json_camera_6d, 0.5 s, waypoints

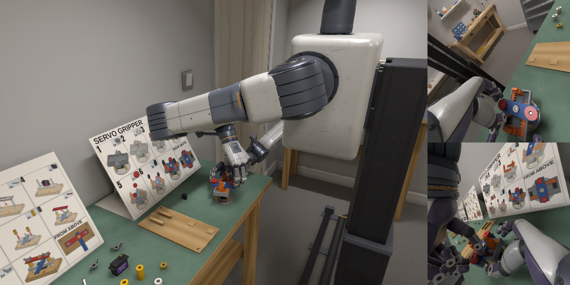R 44 141 1047, -20 62 -76, -98 -8 19, 74, tips 15 2 124, 24 91 125, 6 92 125, -10 41 65, -21 39 59. L 70 136 990, 1 92 40, -48 -34 81, 30, tips 15 -24 125, 23 -70 126, 6 -69 125, -10 -41 65, -21 -39 59. Base. Camera 596, -1 -92 -39
{"right": {"position": [0.044, 0.141, 1.047], "rotation": [-0.058, -0.777, -0.626, -0.978, -0.082, 0.193], "gripper": 0.074, "thumb": [0.015, 0.002, 0.124], "index": [0.024, 0.091, 0.125], "middle": [0.006, 0.092, 0.125], "ring": [-0.010, 0.041, 0.065], "little": [-0.021, 0.039, 0.059]}, "left": {"position": [0.070, 0.136, 0.990], "rotation": [-0.877, 0.198, -0.437, -0.480, -0.343, 0.808], "gripper": 0.030, "thumb": [0.015, -0.024, 0.125], "index": [0.023, -0.070, 0.126], "middle": [0.006, -0.069, 0.125], "ring": [-0.010, -0.041, 0.065], "little": [-0.021, -0.039, 0.059]}, "base": [0.000, 0.000, 0.000]}

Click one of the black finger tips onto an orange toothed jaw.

{"right": {"position": [0.047, 0.126, 1.051], "rotation": [-0.059, -0.773, -0.632, -0.976, -0.089, 0.201], "gripper": 0.074, "thumb": [0.015, 0.002, 0.124], "index": [0.024, 0.091, 0.125], "middle": [0.006, 0.092, 0.125], "ring": [-0.010, 0.041, 0.065], "little": [-0.021, 0.039, 0.059]}, "left": {"position": [0.070, 0.100, 0.975], "rotation": [-0.877, 0.198, -0.437, -0.480, -0.343, 0.807], "gripper": 0.030, "thumb": [0.015, -0.024, 0.124], "index": [0.023, -0.069, 0.126], "middle": [0.007, -0.069, 0.125], "ring": [-0.010, -0.040, 0.066], "little": [-0.021, -0.039, 0.059]}, "base": [0.000, 0.000, 0.000]}
